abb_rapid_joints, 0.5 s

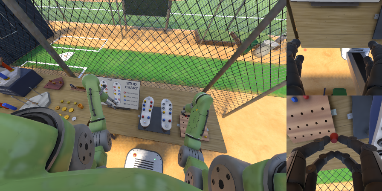R joints 11 -7 27 97 126 140 35, 471 -272 213, 14 -3 -99, 16 99 -1, 13, tips 18 -14 146, 18 15 146, -18 6 147, -18 -6 147. L joints 26 -31 78 69 68 -157 132, 397 351 286, 0 0 -100, 0 -100 0, 126, tips 18 74 147, 18 -74 147, -18 -74 147, -18 74 147. Torso joints 822. Base. Camera 103 13 917, 56 10 -82, 18 -98 0
T_ROB_R: MoveAbsJ [10.8,-6.8,26.9,97.0,126.1,139.7,34.7], vmax, fine, tool0;
T_ROB_R: g_MoveTo 13.0;
T_ROB_R: Set_thumb [18.1,-14.2,146.2];
T_ROB_R: Set_index [18.4,14.9,146.3];
T_ROB_R: Set_middle [-18.4,6.1,147.0];
T_ROB_R: Set_ring [-18.4,-5.8,146.8];
T_ROB_L: MoveAbsJ [25.9,-31.2,78.2,69.1,67.7,-157.0,131.9], vmax, fine, tool0;
T_ROB_L: g_MoveTo 126.1;
T_ROB_L: Set_thumb [18.4,74.0,146.6];
T_ROB_L: Set_index [18.4,-74.1,146.5];
T_ROB_L: Set_middle [-18.4,-74.1,146.5];
T_ROB_L: Set_ring [-18.4,74.1,146.5];
Set_torso [821.6];
Set_base [0.0,0.0,0.0];

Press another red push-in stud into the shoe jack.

T_ROB_R: MoveAbsJ [-6.6,-1.1,30.2,92.0,116.2,149.4,43.4], vmax, fine, tool0;
T_ROB_R: g_MoveTo 0.0;
T_ROB_R: Set_thumb [18.1,-10.1,144.9];
T_ROB_R: Set_index [18.4,8.7,144.0];
T_ROB_R: Set_middle [-18.4,-1.9,143.8];
T_ROB_R: Set_ring [-18.4,1.2,143.4];
T_ROB_L: MoveAbsJ [25.9,-31.2,78.2,69.2,67.8,-157.0,131.9], vmax, fine, tool0;
Set_base [-0.1,-0.1,0.0];
